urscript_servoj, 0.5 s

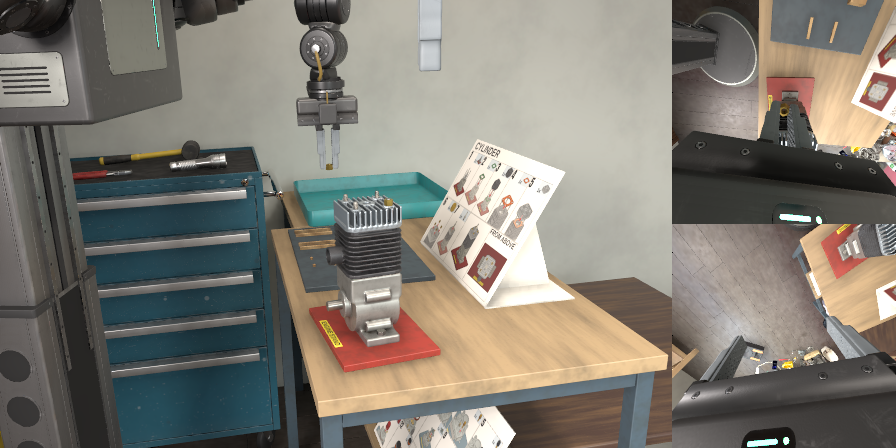R joints 128 25 -128 83 -75 36 141, 585 -294 498, 0 0 -100, 0 100 0, 110. L joints 101 23 -111 126 -70 -1 112, 411 161 297, 0 1 -100, 98 18 0, 12. Torso joints 916. Base. Camera 567 -980 518, -12 95 -29, 99 12 -4
servoj([2.2262, 0.4417, -2.2387, 1.4447, -1.3031, 0.6217, 2.4584]) # right
rq_move(0) # right
servoj([1.7712, 0.3973, -1.9440, 2.1996, -1.2302, -0.0210, 1.9474]) # left
rq_move(227) # left
set_torso([0.916])
set_base([0.000, 0.000, 0.0000])

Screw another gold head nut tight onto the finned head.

servoj([2.2263, 0.4384, -2.2391, 1.4408, -1.3044, 0.6245, 2.4569]) # right
servoj([1.8132, 0.1721, -1.9360, 1.9778, -1.1845, 0.0893, 2.3530]) # left
rq_move(233) # left
set_torso([0.915])
set_base([0.000, 0.000, -0.0001])
